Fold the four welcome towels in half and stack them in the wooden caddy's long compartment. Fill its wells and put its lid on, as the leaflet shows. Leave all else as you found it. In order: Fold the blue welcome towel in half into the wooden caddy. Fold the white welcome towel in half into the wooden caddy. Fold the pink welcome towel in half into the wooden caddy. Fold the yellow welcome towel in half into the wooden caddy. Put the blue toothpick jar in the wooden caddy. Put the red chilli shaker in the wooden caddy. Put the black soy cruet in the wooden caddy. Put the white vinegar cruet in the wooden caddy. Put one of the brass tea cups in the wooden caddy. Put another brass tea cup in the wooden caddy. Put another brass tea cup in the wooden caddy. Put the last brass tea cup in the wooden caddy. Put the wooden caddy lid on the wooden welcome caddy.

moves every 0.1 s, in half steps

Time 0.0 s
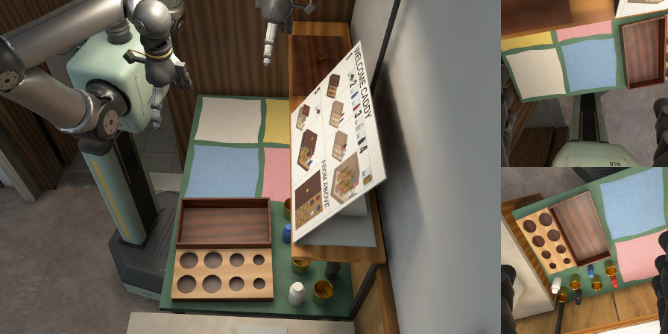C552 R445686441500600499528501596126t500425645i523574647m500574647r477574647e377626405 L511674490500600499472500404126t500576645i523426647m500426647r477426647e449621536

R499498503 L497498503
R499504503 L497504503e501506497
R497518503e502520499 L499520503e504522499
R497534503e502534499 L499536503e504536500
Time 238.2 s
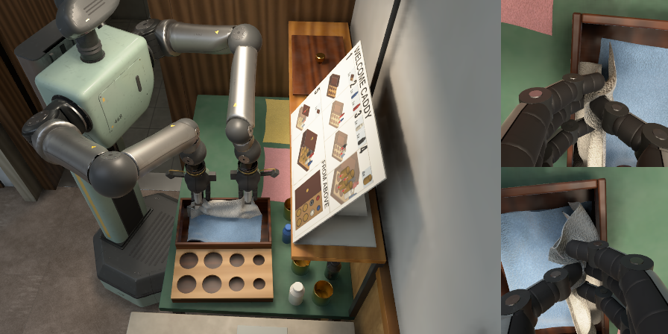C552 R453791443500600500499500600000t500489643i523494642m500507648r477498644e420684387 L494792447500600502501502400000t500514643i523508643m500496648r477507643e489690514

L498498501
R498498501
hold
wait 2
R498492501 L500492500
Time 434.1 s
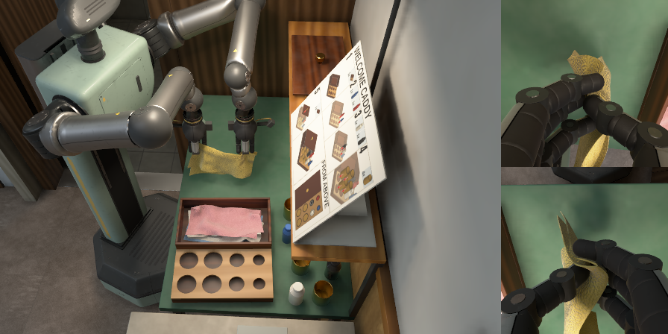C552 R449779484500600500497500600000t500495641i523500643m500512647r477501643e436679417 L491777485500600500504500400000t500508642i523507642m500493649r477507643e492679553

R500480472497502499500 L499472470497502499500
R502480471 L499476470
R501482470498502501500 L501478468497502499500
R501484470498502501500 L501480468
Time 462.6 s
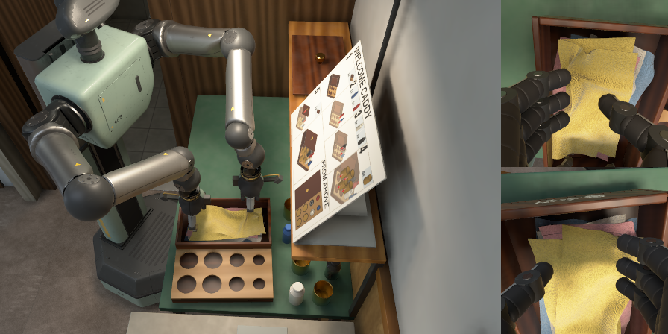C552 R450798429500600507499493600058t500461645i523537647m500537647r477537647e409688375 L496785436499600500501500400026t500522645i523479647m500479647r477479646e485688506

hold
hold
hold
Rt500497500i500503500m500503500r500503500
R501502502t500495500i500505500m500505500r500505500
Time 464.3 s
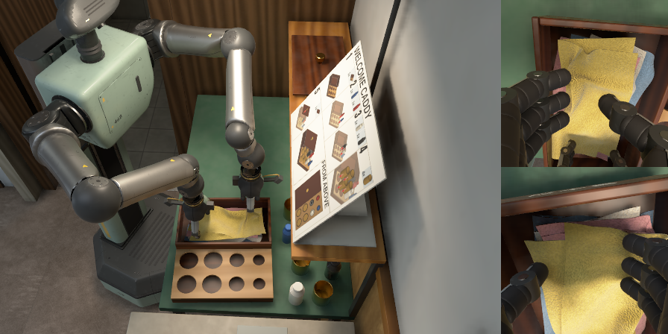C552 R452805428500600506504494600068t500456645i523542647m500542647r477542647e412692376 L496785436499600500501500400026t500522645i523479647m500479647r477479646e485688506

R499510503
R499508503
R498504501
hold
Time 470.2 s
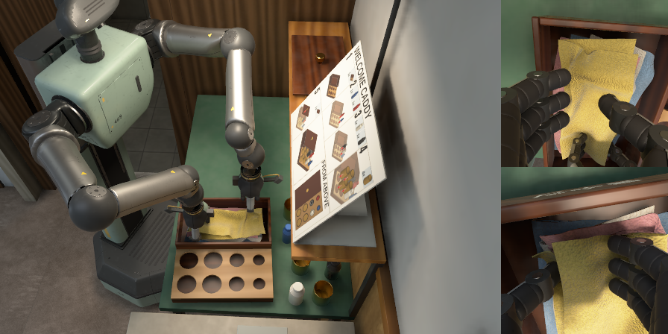C552 R452809426501600510504490599046t500469645i523532647m500533647r477533647e410696373 L496785436499600500501500400026t500522645i523479647m500479647r477479646e485688506

R500502504498500501500t500482500i500514500m500509500
R499502503t500485500i500510500
R499500503t500487500i500507500m500501500
R499500503
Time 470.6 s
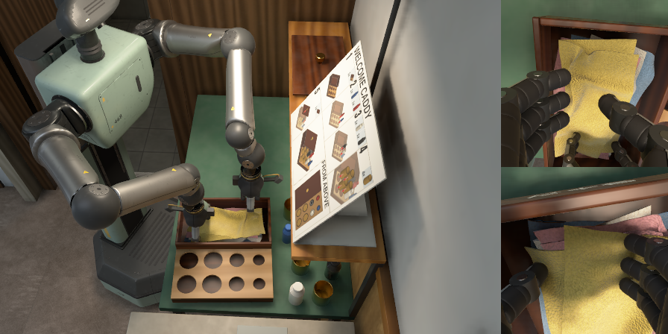C552 R452809426500600509504491600069t500455645i523544647m500541647r477541647e411696374 L496785437499600500501500400026t500522645i523479647m500479647r477479646e485688506

R500500504
Rt500504500i500498500m500498500r500498500
R500498504t500514500i500493500m500494500r500494500
R500498504497500499500t500522498i500489499m500491499r500491499
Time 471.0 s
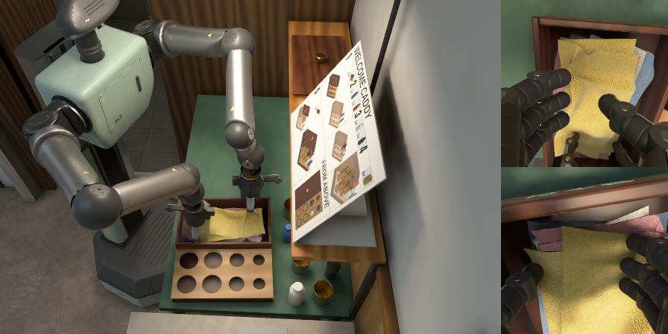C552 R452809427500600509504491600068t500454645i523545647m500540647r477540647e411696374 L496785436499600500501500400026t500522645i523479647m500479647r477479646e485688506

Rt500521497i500489499m500491499r500491499
R500498504500500500500t500515498i500490499m500492499r500491499
R499500503t500508499i500492500m500493500r500493500
Rt500502500i500493500m500494500r500494500
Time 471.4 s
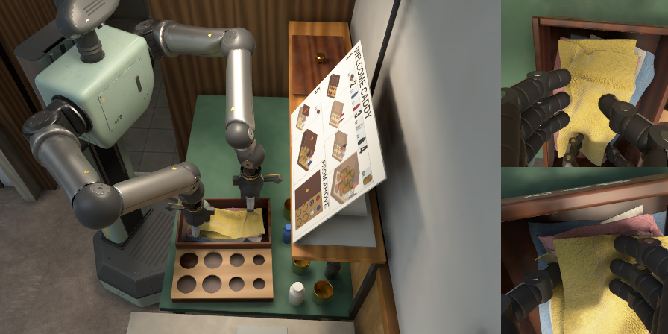C552 R452809427500600508504492600040t500473643i523534646m500530646r477529646e411696374 L496785436499600500501500400026t500522645i523479647m500479647r477479646e485688506

Rt500500501
Rt500499501
Rt500498501
Ri500498501r500499501
hold
Rr500500501
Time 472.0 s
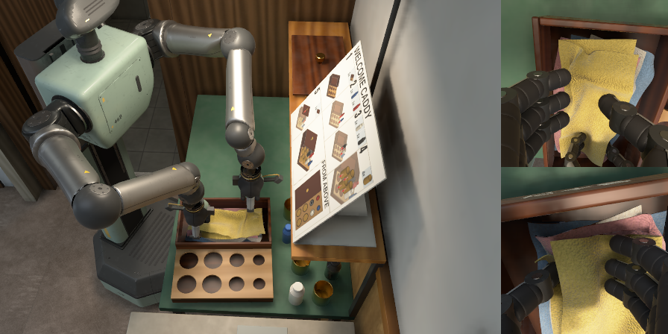C552 R452809427500600508504492600037t500472644i523531647m500527646r477526647e411696374 L496785436499600500501500400026t500522645i523479647m500479647r477479646e485688506

R499498503t500495501i500502500m500504501r500504500
Rt500489501i500507500m500511501r500512500
Rt500485501i500511500m500515501r500516500
R498500505t500486500i500511500
R498498505t500488500i500509500
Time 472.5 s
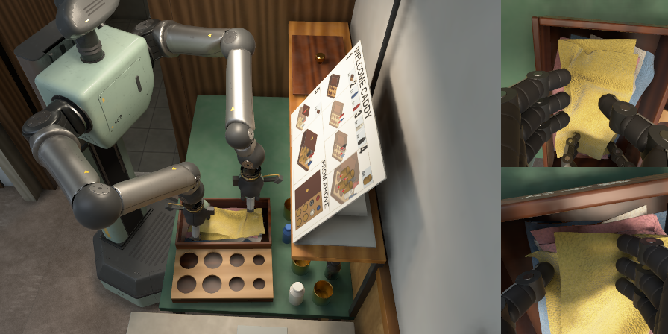C552 R452809427500600508504492600061t500460645i523539647m500539647r477539647e411696374 L496785436499600500501500400026t500522645i523479647m500479647r477479646e485688506

Rt500491500i500507500
R500496504
R500496504t500499500
R499494503t500502500i500501500m500499500r500499500
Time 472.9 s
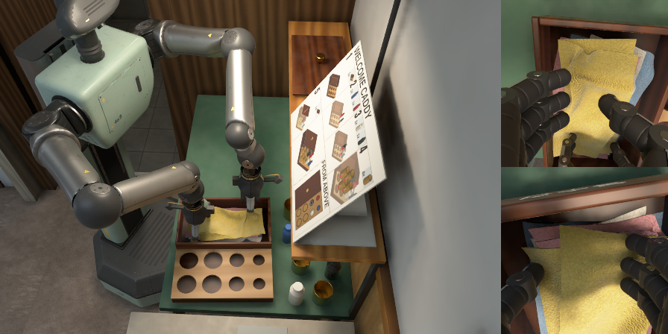C552 R452809428500600508504492600071t500453645i523545647m500541647r477542647e412696374 L496785436499600500501500400026t500522645i523479647m500479647r477479646e485688506

R499490503t500508500i500496500m500497500r500497500
R499484503t500513499i500493500m500494499r500494500
R499478503t500516498i500491499m500492498r500492499
R499474503t500498500i500499500m500503500r500503500
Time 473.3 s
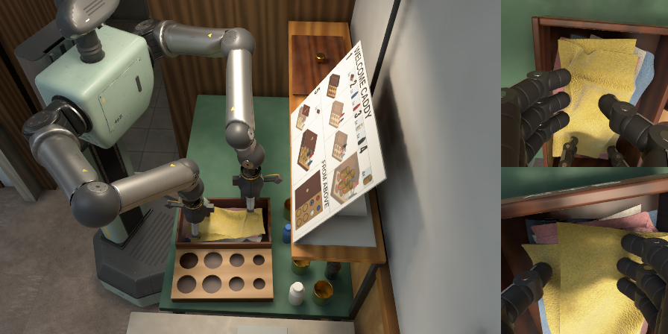C552 R452806428501600508504492600056t500463644i523540647m500537646r477537647e411694374 L496785436499600500501500400026t500522645i523479647m500479647r477479646e485688506

R499470503i500503500r500505500
R499468503
R499468503m500503500
R499470503i500501500e495478504
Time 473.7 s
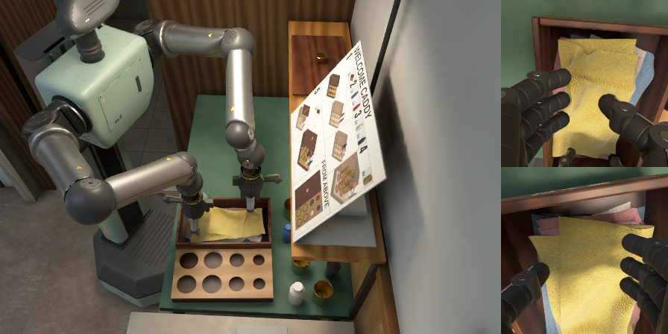C552 R452799428501600508504492600066t500457645i523542647m500542647r477542647e409690374 L496785436499600500501500400026t500522645i523479647m500479647r477479646e485688506

R499476503
R499486503
hold
hold
hold
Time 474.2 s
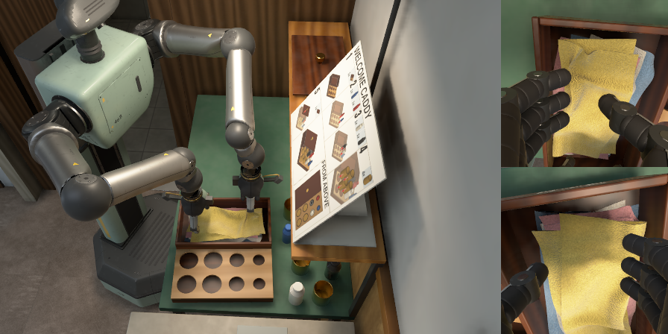C552 R452796428500600508504492600068t500456645i523542647m500542647r477542647e408688374 L496785436499600500501500400026t500522645i523479647m500479647r477479646e485688506

R499494503t500502500i500498500m500498500r500498500 L495496508
R500490500497502499500t500505500i500495500m500495500r500495500 L489494517
R502484499 L483490528
R504480499497502497500t500505500i500495500m500495500r500495500 L477486536500498500500
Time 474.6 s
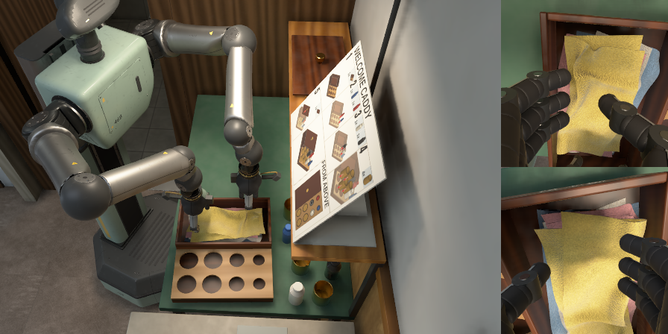C552 R452795427501600507505493600062t500459645i523539647m500539647r477539647e408687374 L494785439500600500501500400026t500522645i523479647m500479647r477479646e486687509

R503474497497504497500t500505500i500495500m500495500r500495500 L473484542
R503472497497504497500t500501500i500499500m500499500r500499500 L470486545500498500500
R503472497497504497500t500505500i500497500m500497500r500497500 L468486546
R505472496497504497500t500501500i500499500r500499500 L469484548500498500500
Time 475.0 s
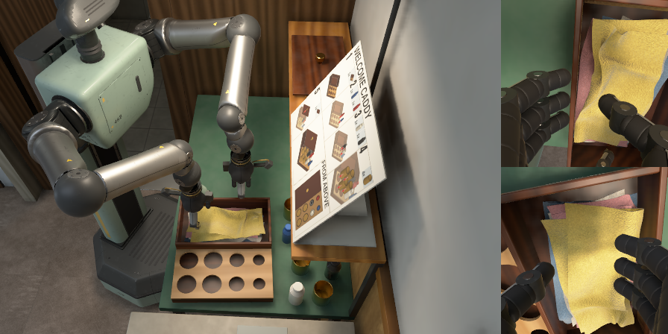C552 R454789426504600505508495600055t500463645i523536647m500536647r477535647e406683374 L488782448500600500502500400026t500522645i523479647m500479647r477479646e489684518

R505472496497504497500t500504500i500498500r500498500 L467482549
R503472497497504497500t500510498i500494499m500494499r500494499 L467484549500498500500
R503472497496504495500t500502500i500499500m500499500r500499500 L468486546
R505472496496504495500t500499500i500499500 L468484546500498500500
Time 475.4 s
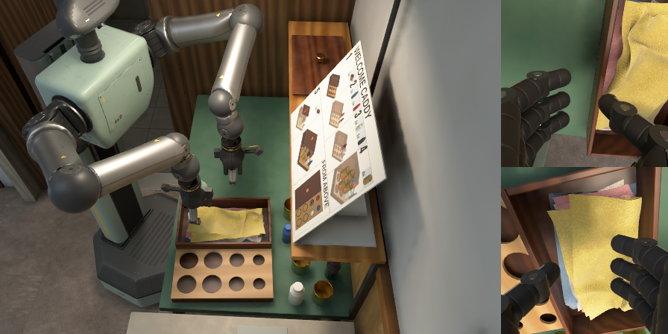C552 R455783425507600502511497599045t500469644i523532646m500531646r477531646e404680374 L481778458500600499504499400026t500522645i523479647m500479647r477479646e491681527

R504472494497504497500 L469484548
R502472495497504497500r500501500e495478508 L469484548
R503474497497504497500e496480508 L471486543501498502500
R504478499 L475488537
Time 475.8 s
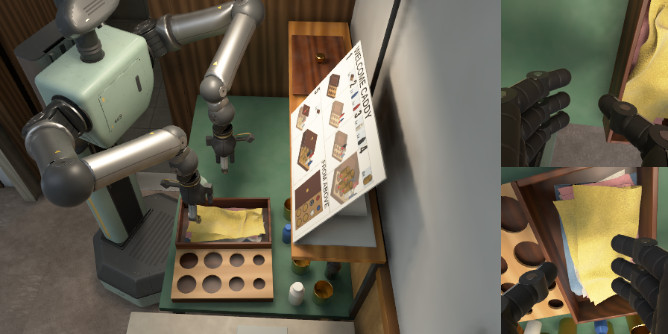C552 R456777424509600500514499599049t500466645i523533646m500533647r477533647e402676375 L474775468500600499505499400026t500522645i523479647m500479647r477479646e492679535

R502484499497502499500 L483492528502498499500
R501488497 L486494518
L491496510
hold
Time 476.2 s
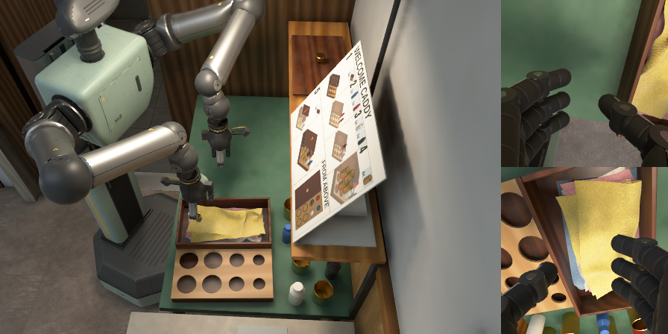C552 R457775423510599498515500599050t500465645i523533646m500533647r477533646e401675376 L471774472500600500506500400026t500522645i523479647m500479647r477479646e492678538

R498498501
hold
B500500501
B504500510
B511500527
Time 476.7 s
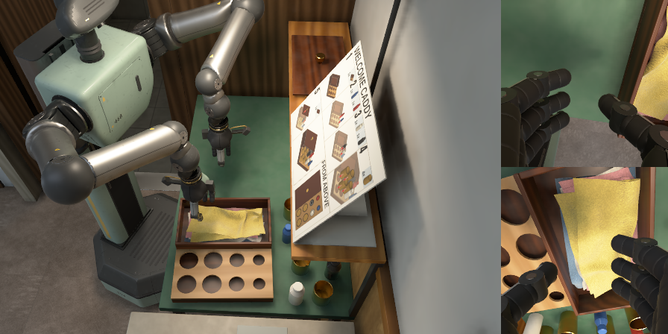C552 R459775424510599499512500599050t500465645i523533646m500533647r477533646e403675376 L472774474501600500508500400026t500522645i523479647m500479647r477479646e492679539

B519501544
B524501555
B526501560
B524501557
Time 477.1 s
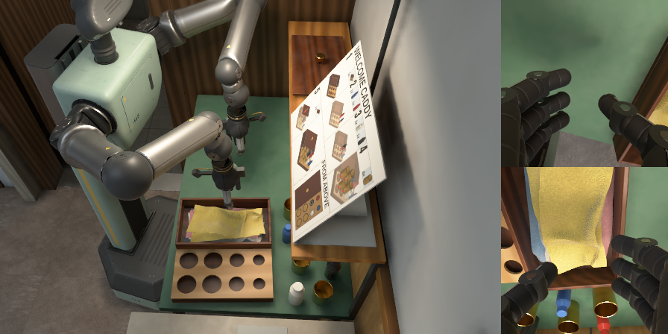C552 R482776436510600500496500600050t500465645i523533646m500533647r477533646e431675379 L487775487500600500525500403026t500522645i523479647m500479647r477479646e494679554

B519501546
B513501532
hold
hold
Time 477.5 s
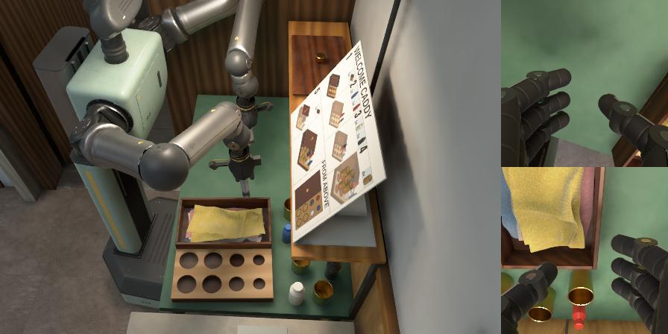C552 R490775444510600501488500599050t500465645i523533646m500533647r477533646e449674383 L491774495500600500532500405026t500522645i523479647m500479647r477479646e494678564

hold
hold
hold
hold
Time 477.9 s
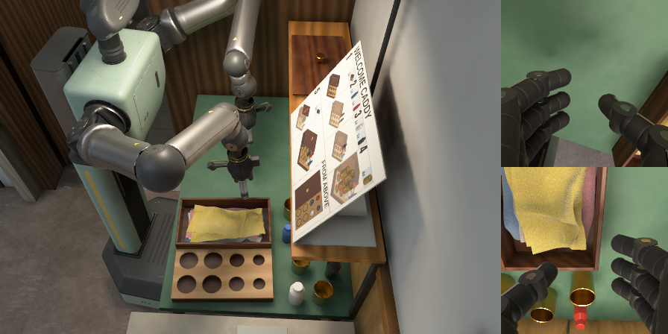C552 R490775443510600501488500599050t500465645i523533646m500533647r477533646e448675383 L491774494500600500532500405026t500522645i523479647m500479647r477479646e493679563

hold
hold
hold
R504498494501500497500
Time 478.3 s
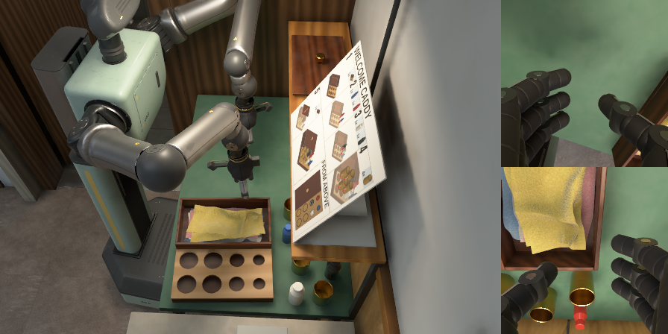C552 R490775443510599501488500599050t500465645i523533646m500533647r477533646e448675383 L491774495500600500532500405026t500522645i523479647m500479647r477479646e493678564

R512500487500500496500
R520502480500500494500
R525502476500500489500
R529504470501500487500
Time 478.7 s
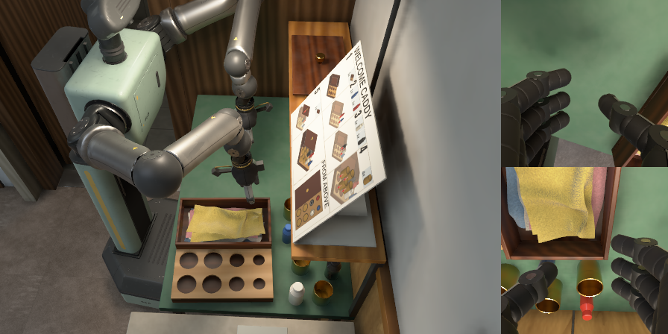C552 R495776438516599502488500599050t500465645i523533646m500533647r477533646e446676380 L491774495500600500532500405026t500522645i523479647m500479647r477479646e493679564

R534506466501498487500
R537508467501498487500
R537510467501500485500
R535512468503500484500e487518482
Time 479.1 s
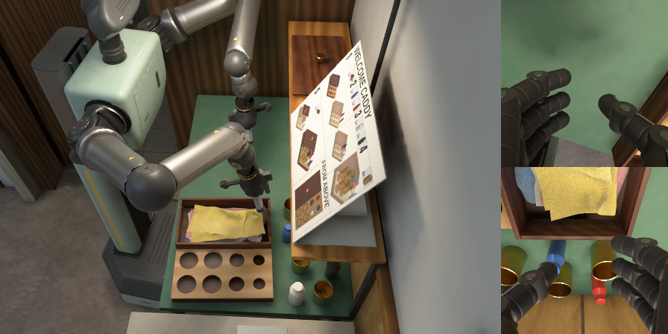C552 R504778431526597503487500599050t500465645i523533646m500533647r477533646e443680375 L491774494500600500532500405026t500522645i523479647m500479647r477479646e493679564

R534512470501498485500
R534514472501498487500
R534518472502500489500
R533526473501500491500
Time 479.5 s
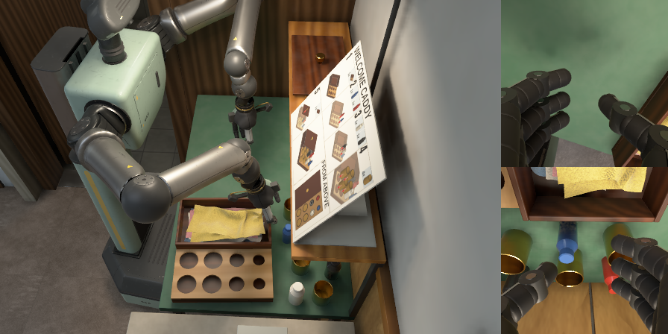C552 R512782424534594505487500599050t500465645i523533646m500533647r477533646e441684371 L491774494500600500532500405026t500522645i523479647m500479647r477479646e493679564

R531530475501500491500
R526528479501500491500
R522524483501500491500
R517520489
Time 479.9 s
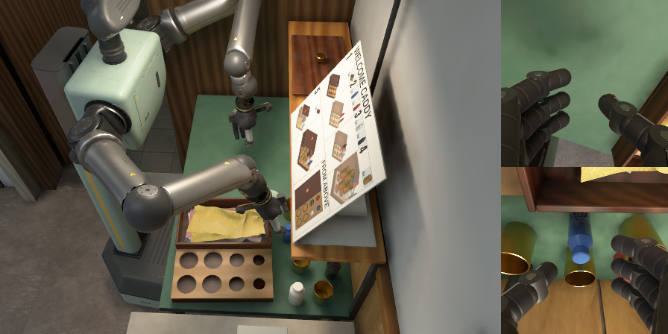C552 R518789420539592506486500599050t500465645i523533646m500533647r477533646e440690369 L491774494500600500532500405026t500522645i523479647m500479647r477479646e493678564

R511514494499500496500
R505506496
R500500500
hold
hold
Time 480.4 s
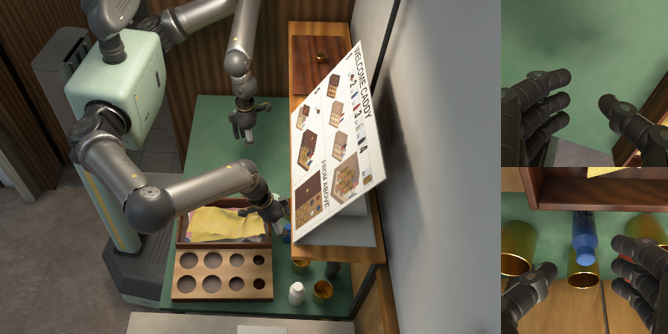C552 R519790419540591505486500599050t500465645i523533646m500533647r477533646e441691368 L491774494500600500532500405026t500522645i523479647m500479647r477479646e493678564

hold
hold
R499498503
R499496503
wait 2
R499498503
hold
R499500503t500503500i500497500m500496500r500497500
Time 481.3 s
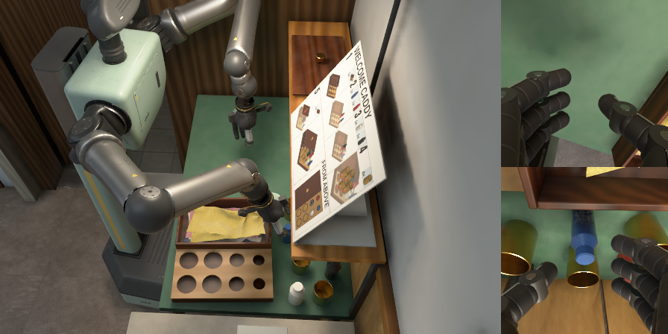C552 R519790419540591505486500599050t500465645i523533646m500533647r477533646e441691369 L491774494500600500532500405026t500522645i523479647m500479647r477479646e493678564

R501502502t500505500i500495500m500495500r500495500
R503504501m500495500
R503508503t500501500i500499500m500499500r500499500
R503510503502500499500t500504500i500498500m500497500r500498500
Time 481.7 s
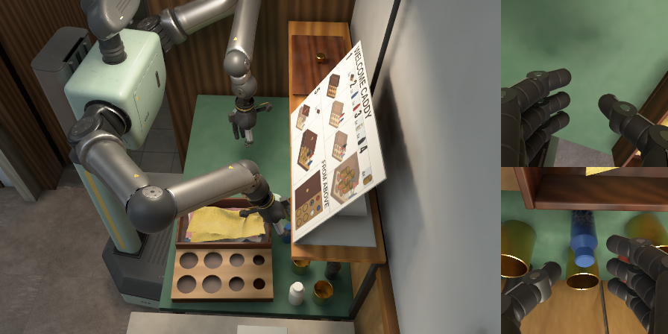C552 R520792420540591505486500599042t500469645i523529646m500528647r477529647e442692369 L491774494500600500532500405026t500522645i523479647m500479647r477479646e493678564

R505512502t500501500i500499500m500499500
R507514502500502500500t500502500r500499500
R507512502t500505499i500497500m500497500r500497500
R507512502t500501500i500499500m500499500r500499500
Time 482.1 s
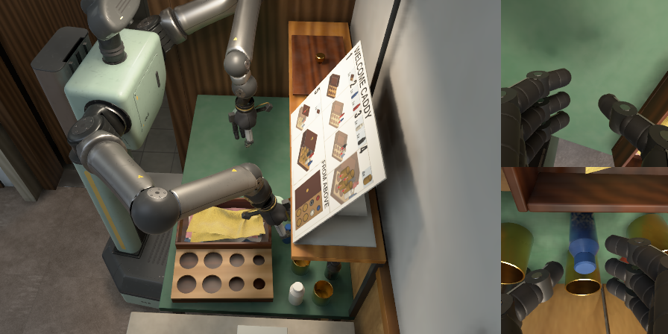C552 R522795420540591505487500599037t500472645i523527646m500526647r477527647e444694370 L491774494500600500532500405026t500522645i523479647m500479647r477479646e493678564

R505512502m500501500
R505508502i500501500m500501500
R503504503
R501502502
